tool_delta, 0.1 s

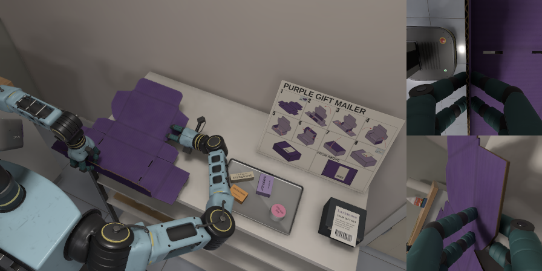R -90 947 734, -76 34 56, 54 81 24, 0, tips 19 -2 129, 19 11 131, -19 9 130, -19 -4 129. L -365 942 589, 3 100 7, 43 -8 90, 0, tips 19 0 129, 19 -12 129, -19 -12 128, -19 0 128. Base. Camera 1029, 3 80 61, 100 -3 0

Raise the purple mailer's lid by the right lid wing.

R492490496507507480500t500521486i500462470m500467475r500533473 L500499512496500500500t500479486i500533477m500531480r500473479 B500500500
